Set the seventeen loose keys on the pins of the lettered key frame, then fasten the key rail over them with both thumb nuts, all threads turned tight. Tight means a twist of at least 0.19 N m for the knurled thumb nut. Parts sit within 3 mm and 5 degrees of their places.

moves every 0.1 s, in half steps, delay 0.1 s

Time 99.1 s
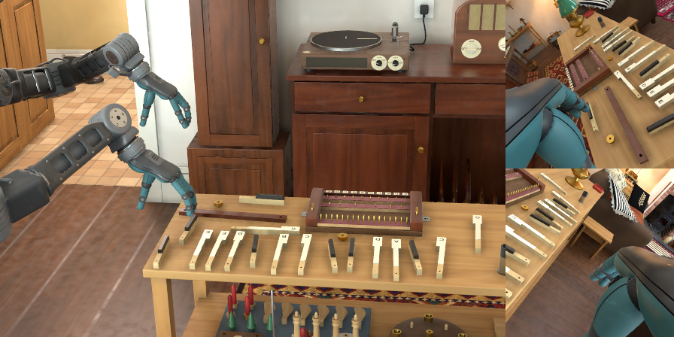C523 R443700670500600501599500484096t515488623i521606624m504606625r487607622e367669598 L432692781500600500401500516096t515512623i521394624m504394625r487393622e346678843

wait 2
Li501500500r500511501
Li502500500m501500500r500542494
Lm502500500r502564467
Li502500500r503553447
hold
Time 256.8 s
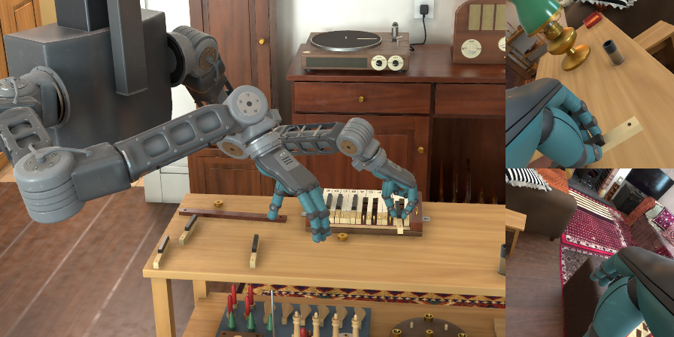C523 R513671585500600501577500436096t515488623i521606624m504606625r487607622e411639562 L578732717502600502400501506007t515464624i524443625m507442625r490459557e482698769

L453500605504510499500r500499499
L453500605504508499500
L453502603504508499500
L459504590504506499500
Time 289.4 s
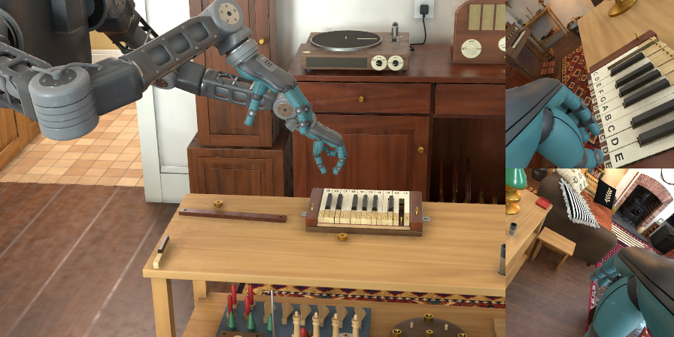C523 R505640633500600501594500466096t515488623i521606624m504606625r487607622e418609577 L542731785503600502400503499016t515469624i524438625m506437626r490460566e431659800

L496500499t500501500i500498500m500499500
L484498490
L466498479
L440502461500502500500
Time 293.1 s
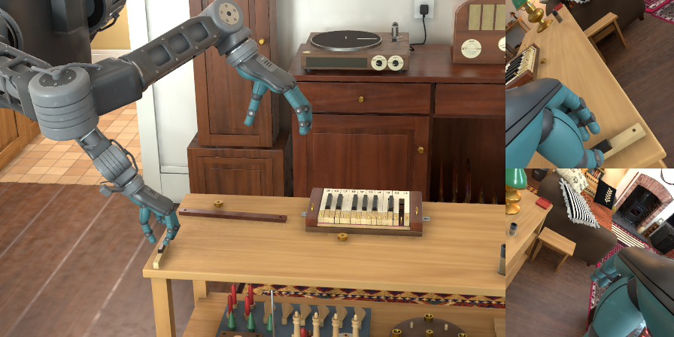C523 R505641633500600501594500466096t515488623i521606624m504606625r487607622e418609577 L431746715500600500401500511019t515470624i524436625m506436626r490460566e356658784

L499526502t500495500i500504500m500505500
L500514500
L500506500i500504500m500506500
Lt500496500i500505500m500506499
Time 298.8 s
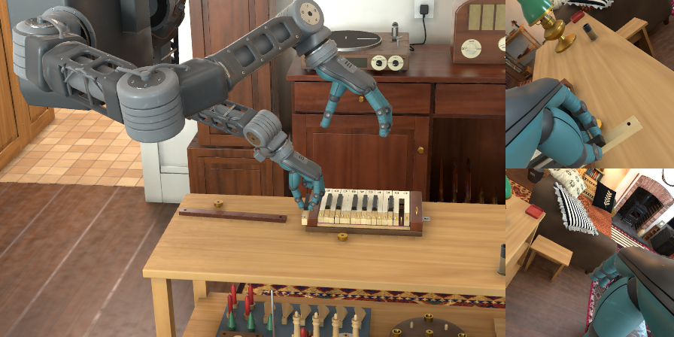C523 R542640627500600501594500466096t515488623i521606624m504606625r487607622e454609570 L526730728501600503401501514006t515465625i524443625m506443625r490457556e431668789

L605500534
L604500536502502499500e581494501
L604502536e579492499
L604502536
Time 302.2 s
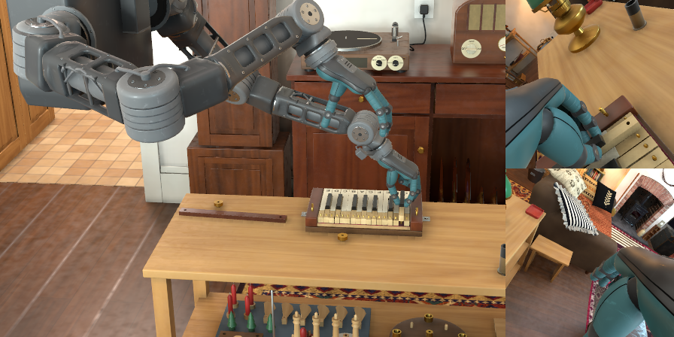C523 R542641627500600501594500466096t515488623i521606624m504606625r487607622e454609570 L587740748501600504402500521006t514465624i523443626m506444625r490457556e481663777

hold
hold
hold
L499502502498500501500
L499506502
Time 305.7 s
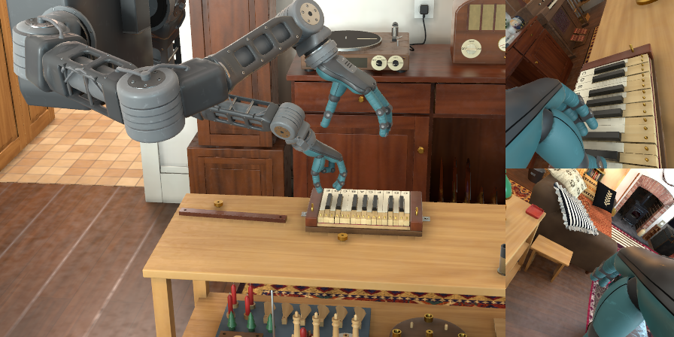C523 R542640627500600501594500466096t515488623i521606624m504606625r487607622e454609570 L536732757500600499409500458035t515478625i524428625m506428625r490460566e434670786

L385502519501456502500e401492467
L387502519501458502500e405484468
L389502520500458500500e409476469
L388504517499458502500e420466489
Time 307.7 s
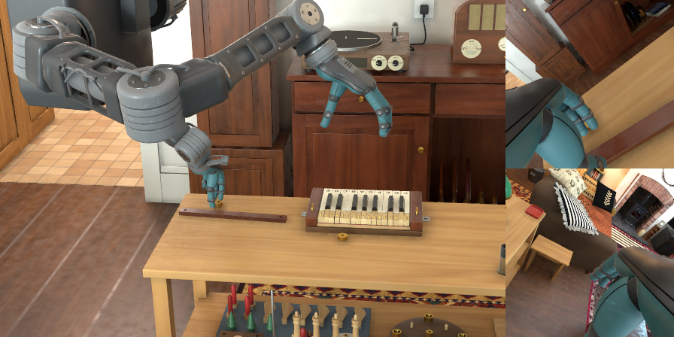C523 R542641627500600501594500466096t515488623i521606624m504606625r487607622e454609570 L463746770500600500477500403035t515478625i524428625m506428625r490460566e389650784

L500540500t500493500i500505500m500505500
L500526500
L500512500i500505500m500505500
L500504500t500494500i500505500m500505500
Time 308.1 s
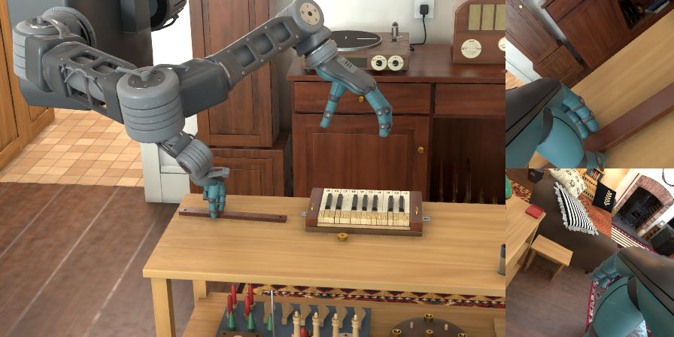C523 R542641627500600501594500466096t515488623i521606624m504606625r487607622e454609570 L463753770500600500477500403025t515473625i524432625m506432625r490460566e391654782

Lt500495500i500505500m500505500
Lt500499500i500506500m500505500
Lt501492498i500503499m500503499
Lt502481493i499507497m500507496r500500498
Lt503470488i498511495m500511494r500500497
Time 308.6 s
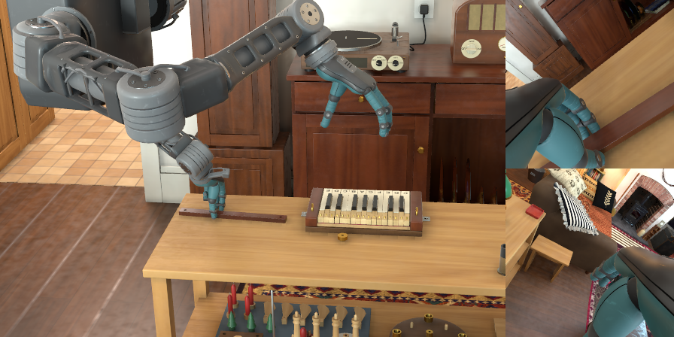C523 R542641627500600501594500466096t515488623i521606624m504606625r487607622e454609570 L463753770500600500477500403021t515472625i524436626m506436626r490460566e391654782

Lt503470488i498513495m499513494
Lt503472489i498515495m499514494r500500497
L500496500t503473489r500500497
L500478500e499490510
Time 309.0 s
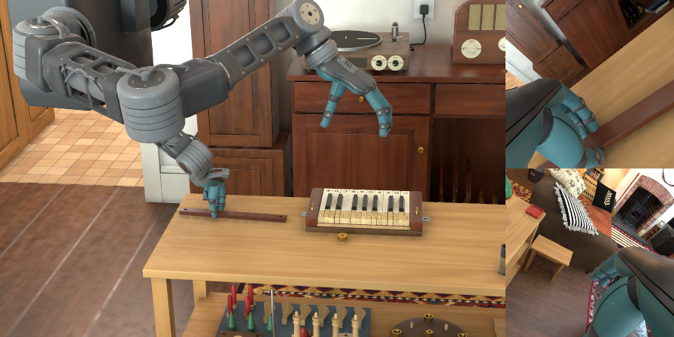C523 R542641627500600501594500466096t515488623i521606624m504606625r487607622e454609570 L463753770500600500477500403018t515468624i524435625m506435625r490460563e391654782

L499456502r500500497
L502428501
L511408499e483468518
L536406491r500499498e501490513
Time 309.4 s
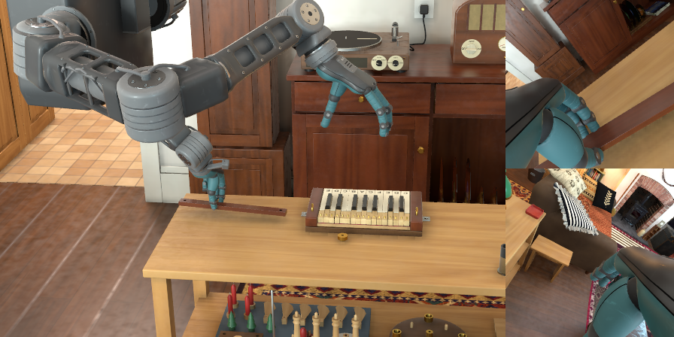C523 R542641627500600501594500466096t515488623i521606624m504606625r487607622e454609570 L463745770500600500477500403018t515468624i524435625m506435625r490460559e389650784

L564420484e522522502
L590452474500498500500e552558485
L603480470r500499499e573580474
L612494470502496501500e587584468
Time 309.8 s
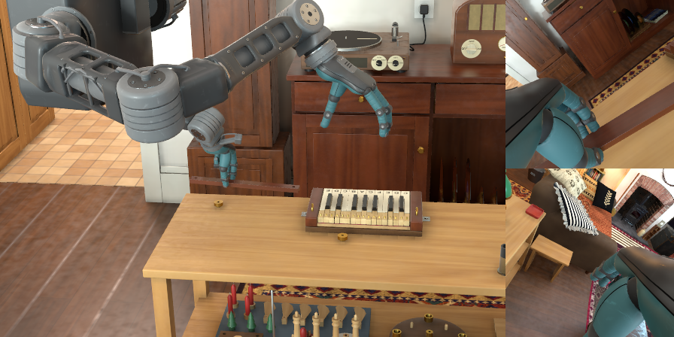C523 R542641627500600501594500466096t515488623i521606624m504606625r487607622e454609570 L475729767500600500478499403018t515468624i524435625m506435625r490459557e393653785

L611498472e594576465
L612498470500498500500r500499499e599566464
L610500469499498498500e599558463
L610498469501496498500e602548461
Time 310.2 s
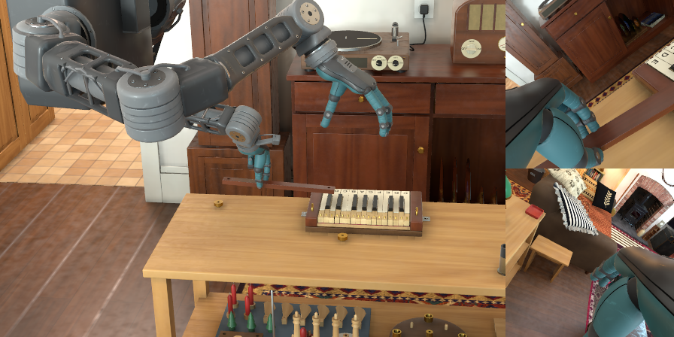C523 R542640627500600501594500466096t515488623i521606624m504606625r487607622e454609570 L497728761499600500480500402018t515468624i524435625m506435625r490458556e412669777

L610500469e604538460
L612498470500498500500e605530458
L611498472498498499500e603522455
L609498471498496499500e603512455
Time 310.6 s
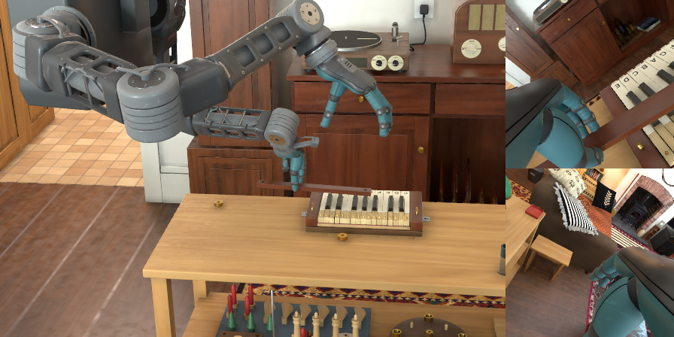C523 R542640626500600501594500466096t515488623i521606624m504606625r487607622e454609570 L520728754499600500482500402018t515468624i524435625m506435625r490457556e434678769

L607500471
L598506473501498498500
L582514479
L551524487
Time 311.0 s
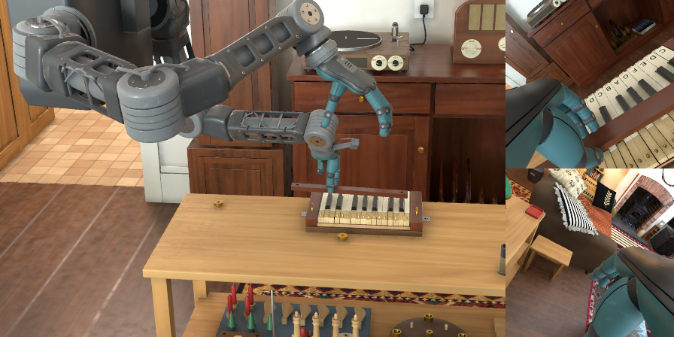C523 R542640626500600501594500466096t515488623i521606624m504606625r487607622e454609570 L542729748499600499484499401018t515468624i524435625m506435625r490457556e455679759

L522528494
L504522499
hold
L500500500
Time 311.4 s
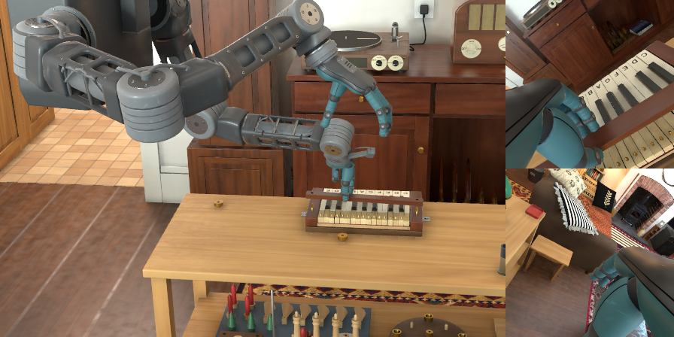C523 R542641627500600501594500466096t515488623i521606624m504606625r487607622e454609570 L549734746499600499484499401018t515468624i524435625m506435625r490457556e461678755

hold
hold
L500506500501500498500
L502510501501498496500
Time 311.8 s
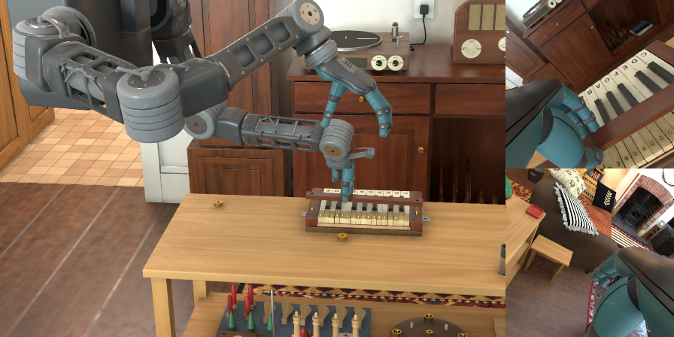C523 R542641627500600501594500466096t515488623i521606624m504606625r487607622e454609570 L549734746500600499484499401018t515468624i524435625m506435625r490457556e461678755

L500514500501498496500
L500512500501498496500
hold
hold
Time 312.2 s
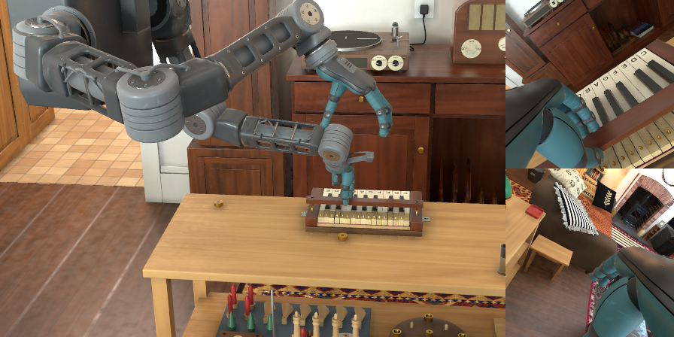C523 R542641627500600501594500466096t515488623i521606624m504606625r487607622e454609570 L550736746502600500486501401018t515468624i524435625m506435625r490457556e460678754

hold
L502502501
L502506501501500498500
L502508501
L499510502
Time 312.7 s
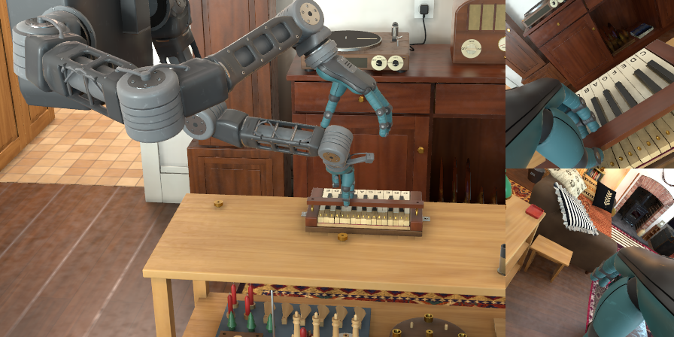C523 R542641627500600501594500466096t515488623i521606624m504606625r487607622e454609570 L550737746503600500486501401018t515468624i524435625m506435625r490457556e460678754

L500508500
L500508500
L501504498
L500502500
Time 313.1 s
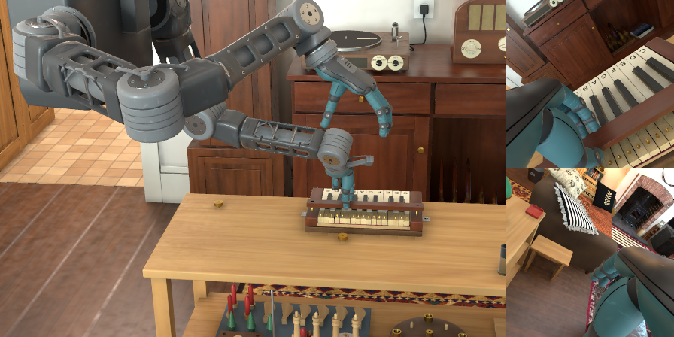C523 R542641626500600501594500466096t515488623i521606624m504606625r487607622e454609570 L550739746503600501486501401018t515469624i524436625m506435625r490457556e460678754

hold
hold
L500504500
L500510500
L500512500
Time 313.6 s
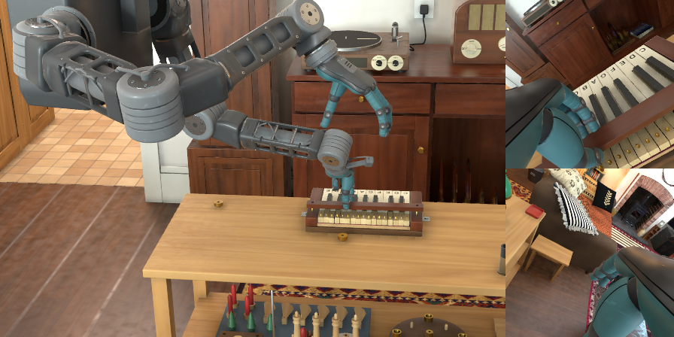C523 R542641627500600501594500466096t515488623i521606624m504606625r487607622e454609570 L550740746503600500486501401018t515469624i524436625m506435625r490457556e460679754

L500512500t503479493i498512497m500511496
Lt501493498i499504499m500504499
Lt500501500i500499500m500499500
Lt500503500i500497500m499497500
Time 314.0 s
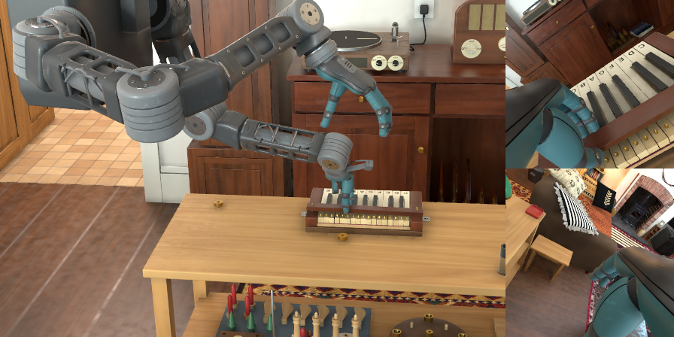C523 R542641627500600501594500466096t515488623i521606624m504606625r487607622e454609570 L550742746503600501486501401019t515470624i524435625m507435625r490457556e460679754

Lt500504500i500495500m500495500
hold
L500500500499502502500m500499500
hold
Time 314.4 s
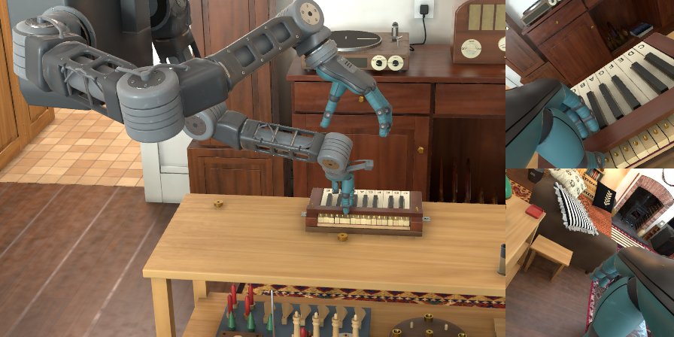C523 R542641627500600501594500466096t515488623i521606624m504606625r487607622e454609570 L550741746503600500485501401028t515474624i524431625m506430625r490457556e460679754

L500500500500500500500
hold
hold
L498480499
L493462502t500505500i500496500m500497500r500501502e493500517
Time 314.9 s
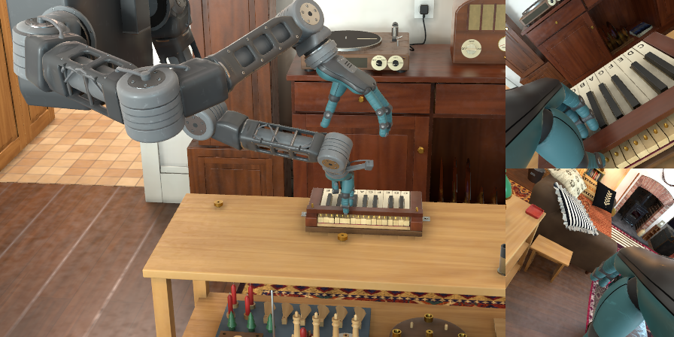C523 R542641627500600501594500466096t515488623i521606624m504606625r487607622e454609570 L550741746503600500485501401028t515474624i524430625m506431625r490457556e460678754

L467452514i500498500r500501505
L438454529m500497500r500503506
L411472538499500502500r500502506
L401490544r500501505
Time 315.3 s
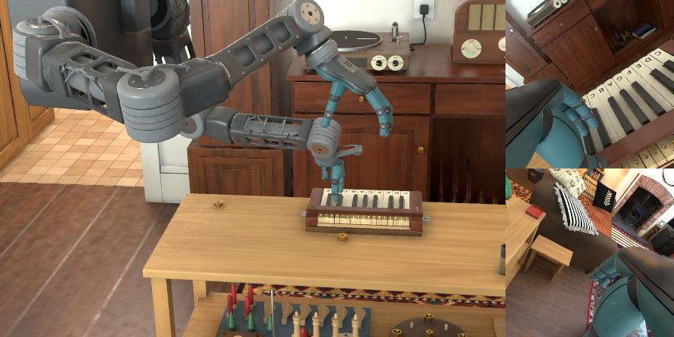C523 R542640627500600501594500466096t515488623i521606624m504606625r487607622e454609570 L541732750503600500485501401035t515479624i524428625m506428625r490459561e454679759

L399500545499500502500r500500504e405490551
L399500545e406482549
L401500546e405476545
L399502543499500502500e406470541
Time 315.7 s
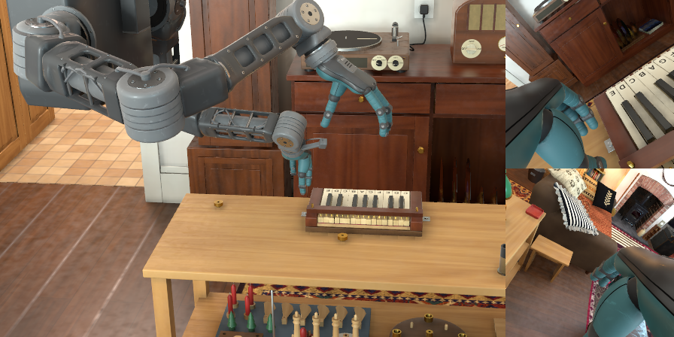C523 R542640627500600501594500466096t515488623i521606624m504606625r487607622e454609570 L520731759502600500485500401036t515479624i524428625m506428625r490460566e434677770

L399502543e406462541
L401500546e407454537
L401500546501500502500e408446533
L399502543e411440530
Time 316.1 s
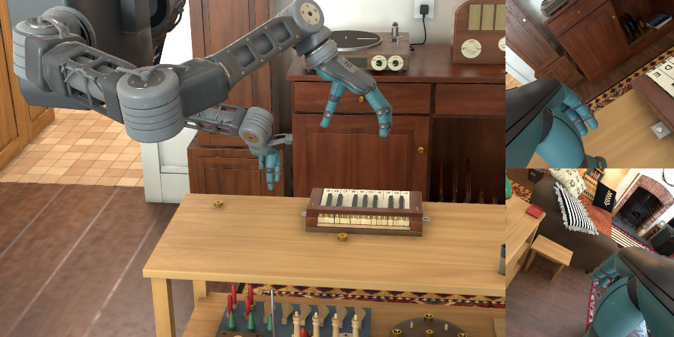C523 R542640627500600501594500466096t515488623i521606624m504606625r487607622e454609570 L500731769502600500485500401036t515479624i524428625m506428625r490460566e414670778

L399502543499500502500e412434528
L399504545e417428525
L401512544e424424519
L409524540e439432511
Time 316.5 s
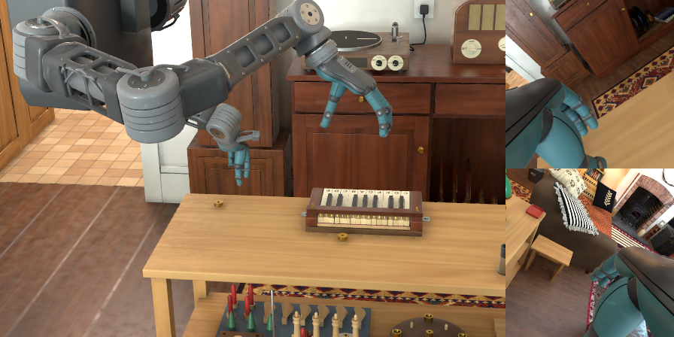C523 R542641627500600501594500466096t515488623i521606624m504606625r487607622e454609570 L479732778501600500484500401036t515479624i524428625m506428625r490460566e396656784

L425548532e460456502
L444566524e483484495
L467562514499500502500
L486546505
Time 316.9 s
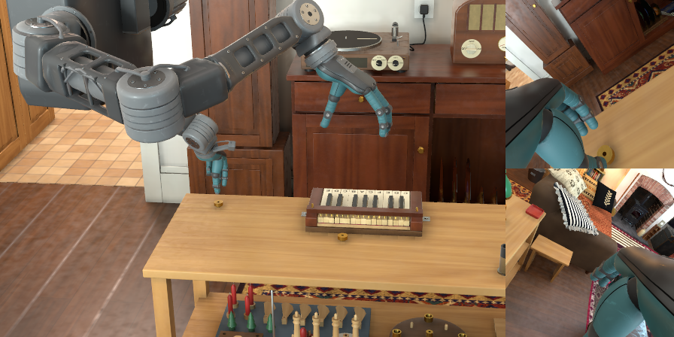C523 R542641627500600501594500466096t515488623i521606624m504606625r487607622e454609570 L464742785500600500484500401036t515479624i524428625m506428625r490460566e387646785

L498524501
hold
hold
hold
L504510501
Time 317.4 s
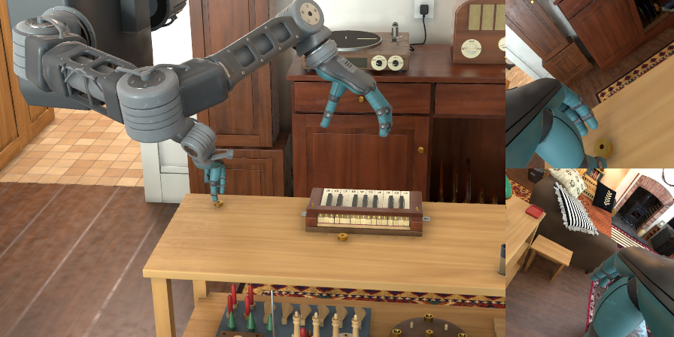C523 R542641627500600501594500466096t515488623i521606624m504606625r487607622e454609570 L463747785500600500484500401036t515479624i524428625m506428625r490460566e387648784

L508522502
L506526502
L502522501t500495500i500505500m500505500
L500516500
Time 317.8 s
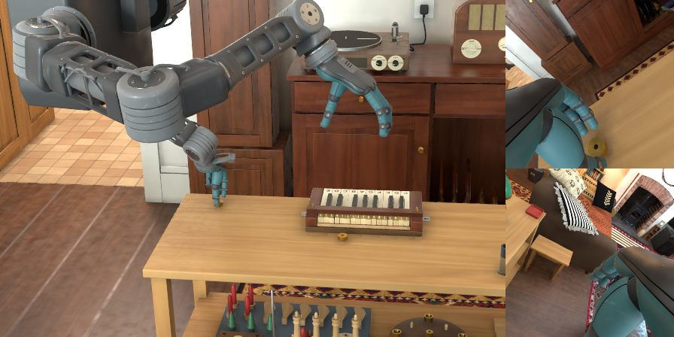C523 R542640626500600501594500466096t515488623i521606624m504606625r487607622e454609570 L464750785500600500484500401036t515479624i524428625m506428625r490460566e389650783

Lt500495500i500505500m500505500
L501502498t500495500i500505500m500505500
Lt500496500i500505500m500505500
Lt500496500i500505500m500505500
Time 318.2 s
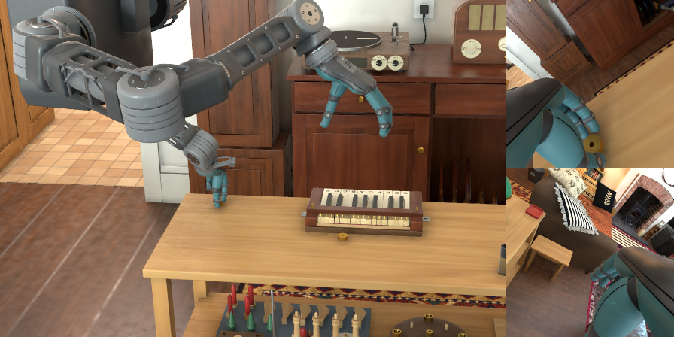C523 R542640627500600501594500466096t515488623i521606624m504606625r487607622e454609570 L464752785500600500484500401024t515473624i524434625m506434625r490460566e389651783

Lt500501500i500506500m500501500
Lt500501500i500506500
Lt500496499i499501499m500502499
Lt501489497i499501498m500505498r500500499
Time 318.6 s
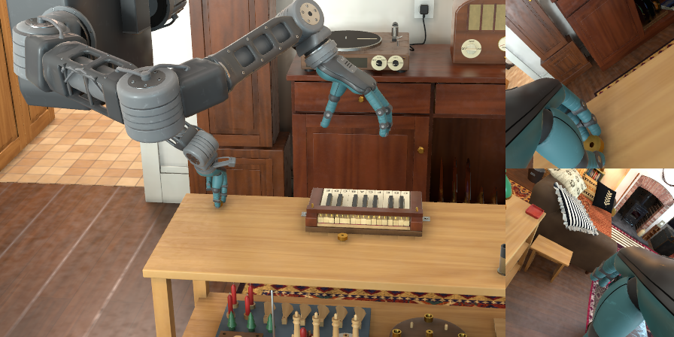C523 R542641627500600501594500466096t515488623i521606624m504606625r487607622e454609570 L464752785500600500484500401020t515473625i524440626m506436626r490460566e389651783

Lt501488497i499501499r500500497
L499500502502500499500i499503499m500505498
Lt500490498i499504499m500506498r500500497
L500500500500500500500r500500497
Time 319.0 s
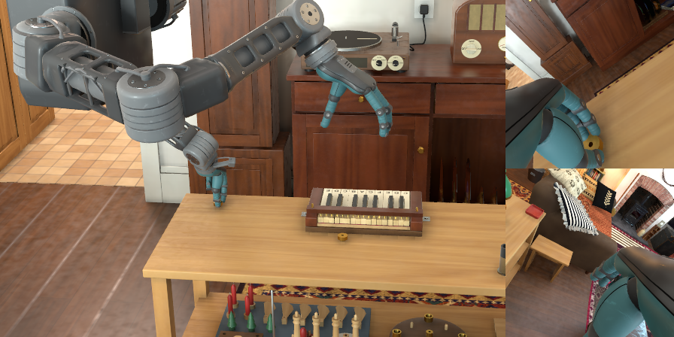C523 R542641627500600501594500466096t515488623i521606624m504606625r487607622e454609570 L464752785500600500484500401017t516470624i524439625m506436625r490460563e389651783

hold
Lt500490497i500504499r500500497
L500498500t501489497m499507498r500499497
L500482500m499507497e497490510
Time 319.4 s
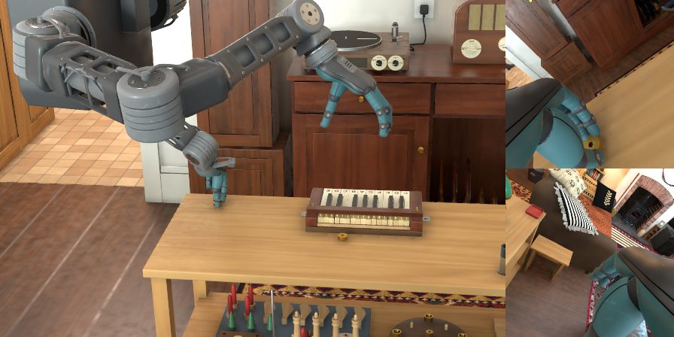C523 R542641627500600501594500466096t515488623i521606624m504606625r487607622e454609570 L464752785500600500484500401017t515470624i523439625m507437625r490460560e389651783

L500460500i499505499r500499498e492480514
L502434499t500489497r500499498e484470514
L507416496m500507497e482468514
L529414485t500488496r500499499e495486509
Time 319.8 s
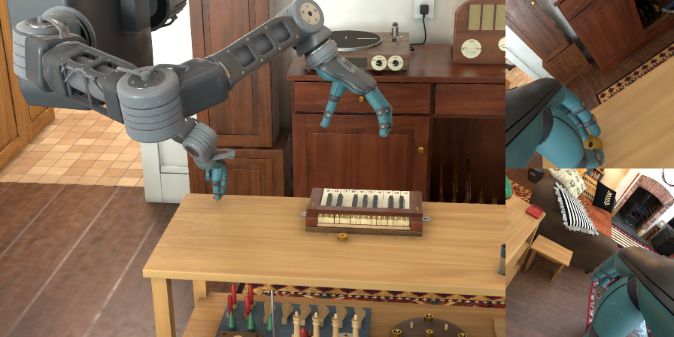C523 R542640627500600501594500466096t515488623i521606624m504606625r487607622e454609570 L464744785500600500485500401016t516470624i524440625m506437625r490459557e387647785

L553424473t500486496i499505498m500508497r500499499e517514505
L577452459e543550495
L590478452e564572486
L593494448e577580477
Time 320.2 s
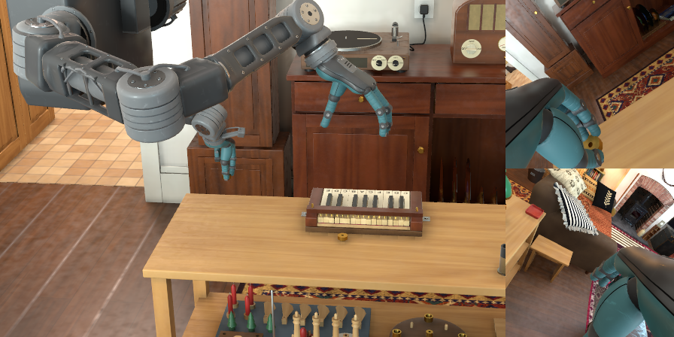C523 R542640627500600501594500466096t515488623i521606624m504606625r487607622e454609570 L474729780500600500484500401016t515470624i524440625m506437625r490457556e390649786

L593498448e584576473
L594500451e587570470
L594498451e590564466
L595498449e593556463
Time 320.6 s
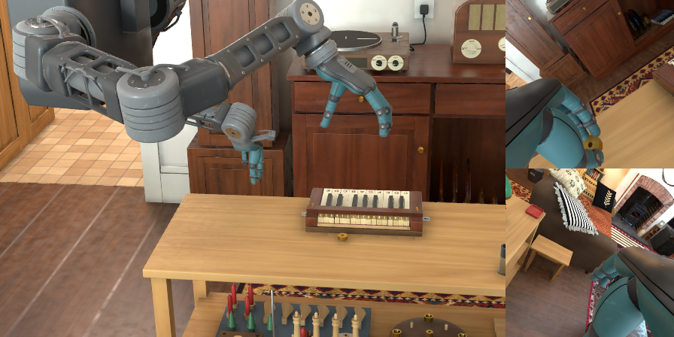C523 R542641627500600501594500466096t515488623i521606624m504606625r487607622e454609570 L493729769500600500485500401016t515470624i524440625m506437625r490457556e407665780

L593500448e593548461
L595500449e594538457
L592502450e591532454
L585506454e582524456
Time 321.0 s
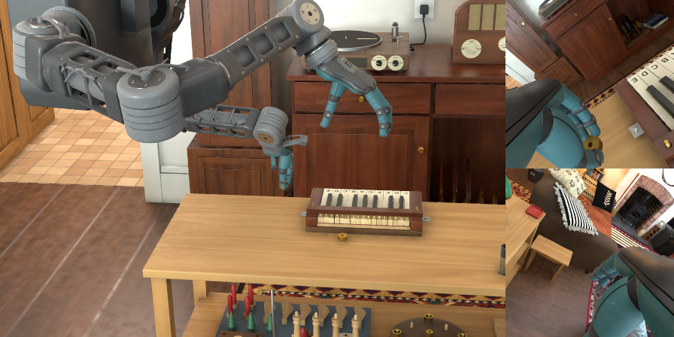C523 R542640627500600501594500466096t515488623i521606624m504606625r487607622e454609570 L513729758500600500485500401016t515470624i524440625m506437625r490457556e426676772

L571514461e571516461
L544522475
L522526487
L505518497
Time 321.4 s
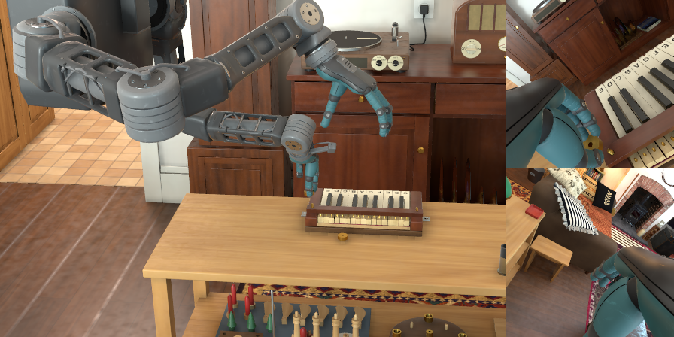C523 R542640626500600501594500466096t515488623i521606624m504606625r487607622e454609570 L527732750500600500485500401016t515470624i524440625m506437625r490457556e441679764

hold
hold
L501508502
L503514503
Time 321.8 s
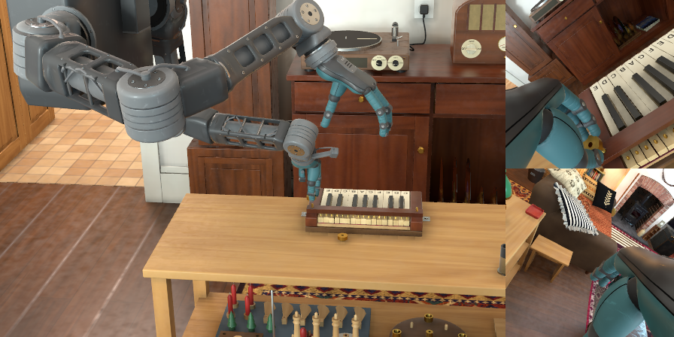C523 R542641627500600501594500466096t515488623i521606624m504606625r487607622e454609570 L528734750500600500485500401016t515470624i524440625m506437625r490457556e441679763

L504512501
L502504501
hold
hold
L500502500
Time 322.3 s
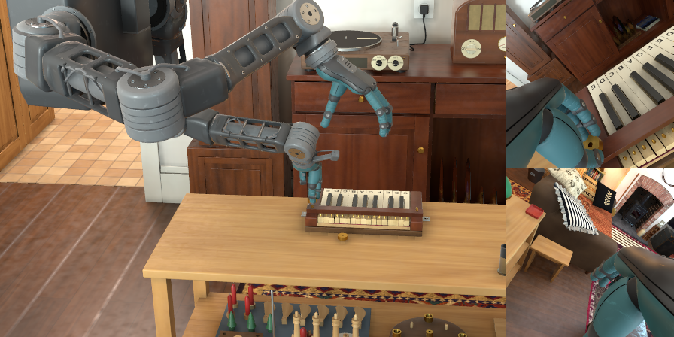C523 R542641627500600501594500466096t515488623i521606624m504606625r487607622e454609570 L529736750500600500485500401016t515470624i524440625m506437625r490457556e442679763

L500504500
L498506499
L496504499
L499502498
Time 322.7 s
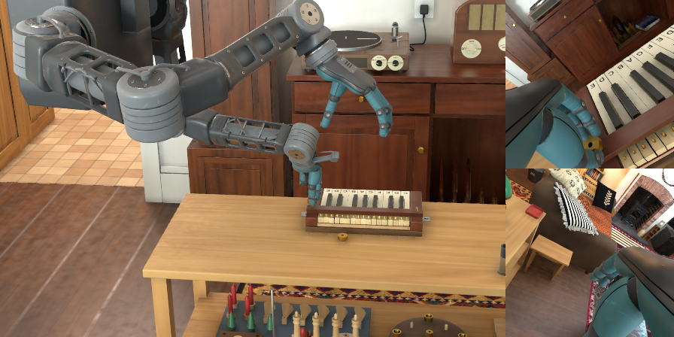C523 R542641627500600501594500466096t515488623i521606624m504606625r487607622e454609570 L528737750500600500485500401016t515470624i524440625m506437625r490457556e441679763

L503502497
L505502497
L504502501
L501502504
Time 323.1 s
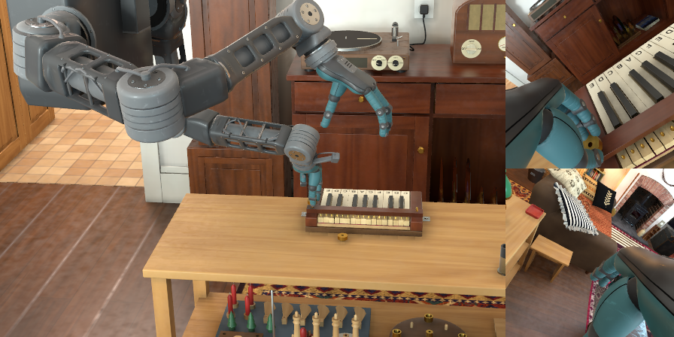C523 R542641627500600501594500466096t515488623i521606624m504606625r487607622e454609570 L529737750500600500485500401016t515470624i524440625m506437625r490457556e442680762

hold
L498502501
L498502499
hold
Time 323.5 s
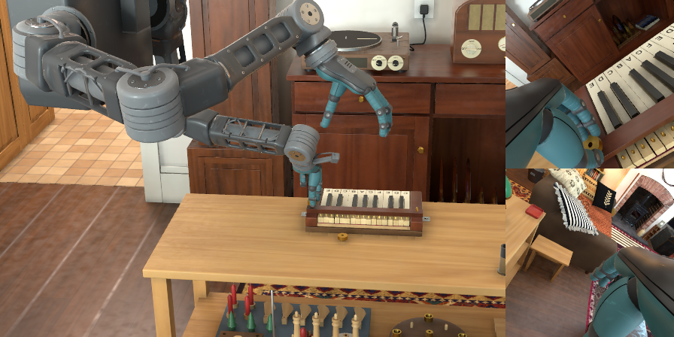C523 R542640626500600501594500466096t515488623i521606624m504606625r487607622e454609570 L529738750500600500485500401016t515470624i524440625m506437625r490457556e442679763

hold
L500504500
L500506500
L498504499500508500500
L498504499500520500500
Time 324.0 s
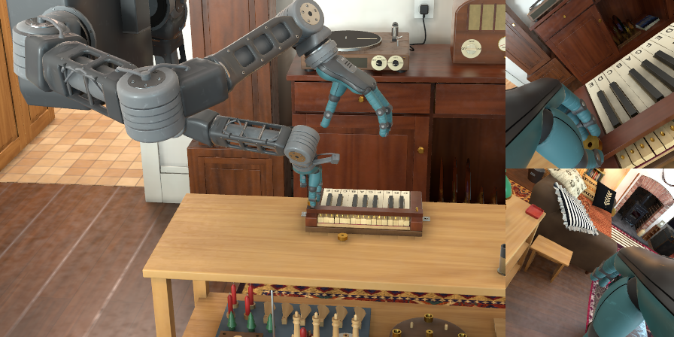C523 R542640627500600501594500466096t515488623i521606624m504606625r487607622e454609570 L529738750500600500485500401016t515470624i523440625m506437625r490457556e442680762

L498504499500542500500
L498504499500564500500e477476577
L498504499500580500500
L498504501500584500500
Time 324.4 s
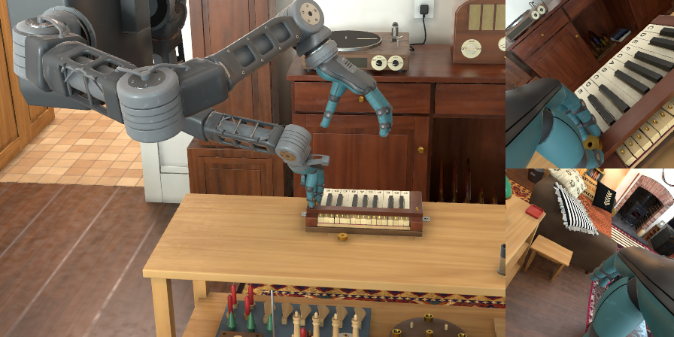C523 R542641626500600501594500466096t515488623i521606624m504606625r487607622e454609570 L529738750500600500459500409016t515470624i523440625m506437625r490457556e439677771

L496504501500574500500
L498504501500556500500e500460570
L498506501500532500500
hold
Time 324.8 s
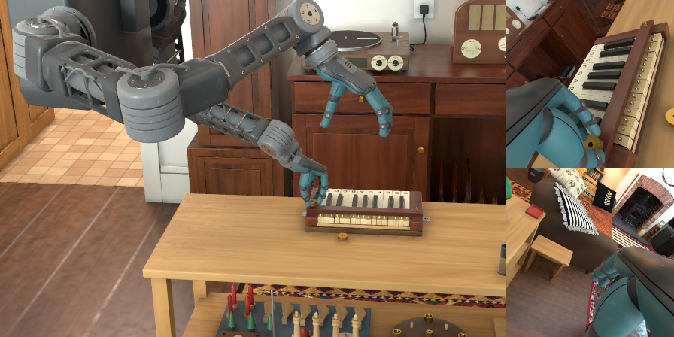C523 R542641626500600501594500466096t515488623i521606624m504606625r487607622e454609570 L529738750500600500418501443016t516470624i523440625m506438625r490457556e437668790

hold
L500500500
hold
Lt498486496i500504499m500508497
